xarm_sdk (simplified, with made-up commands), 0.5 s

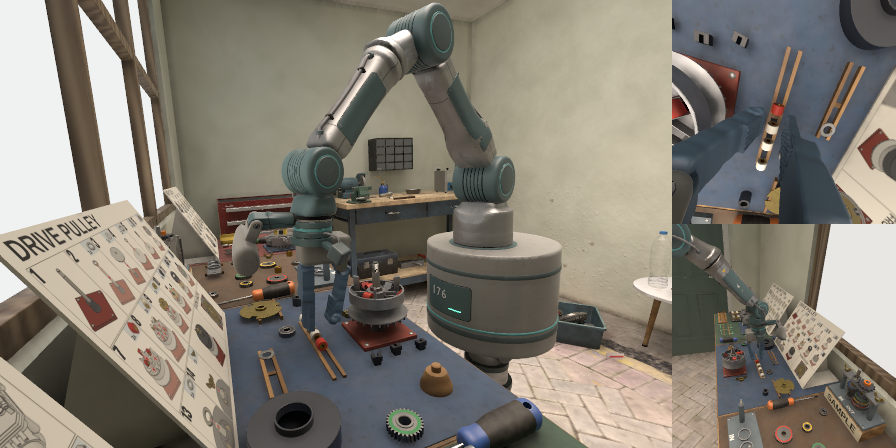R 601 126 53, 6 -1 -100, 99 -11 6, 25. Base. Camera 789 606 300, -44 -88 -16, -89 46 -5
arm.set_servo_cartesian([601.4, 125.9, 53.0, 176.6, 0.2, 83.9])
arm.set_gripper_position(232)
base.move(0.0, 0.0, 0.0)

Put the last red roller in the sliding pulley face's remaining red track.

arm.set_servo_cartesian([601.5, 135.7, 18.7, 176.6, 0.3, 83.8])
base.move(0.1, -0.1, 0.0)
